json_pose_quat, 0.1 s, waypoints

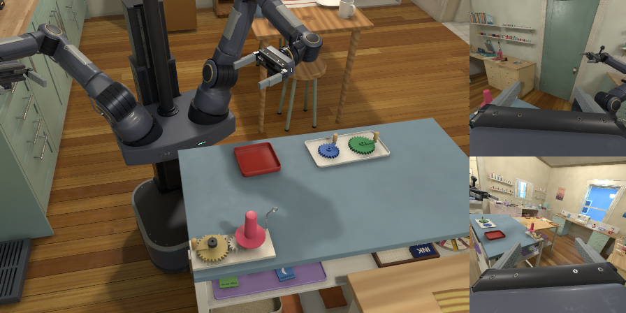R 209 -462 1180, 89 46 -7, 46 -84 30, 110. L 427 123 1177, 15 -99 -7, -99 -16 4, 110. Base. Camera 1320 -347 1786, -67 31 -68, 43 90 -1
{"right": {"position": [0.209, -0.462, 1.180], "rotation": [0.057, -0.676, -0.280, -0.679], "gripper": 0.110}, "left": {"position": [0.427, 0.123, 1.177], "rotation": [0.453, 0.564, -0.466, 0.509], "gripper": 0.110}, "base": [0.000, 0.000, 0.000]}

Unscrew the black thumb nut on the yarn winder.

{"right": {"rotation": [0.056, -0.676, -0.280, -0.680]}, "left": {"position": [0.427, 0.122, 1.177]}, "base": [-0.001, -0.008, 0.018]}
